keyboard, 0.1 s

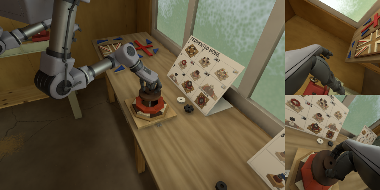R 33 541 692, 1 100 -1, 99 -1 -13, 43, tips 15 18 125, 23 77 126, 5 76 125, -12 43 56, -28 40 51. L -466 458 1184, -25 77 58, -37 48 -80, 96, tips 15 12 123, 26 -105 124, 5 -106 125, -16 -106 122, -40 -102 103. Base. Camera 1461, 0 64 77, 100 1 0

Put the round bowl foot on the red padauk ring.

R> f4 x15
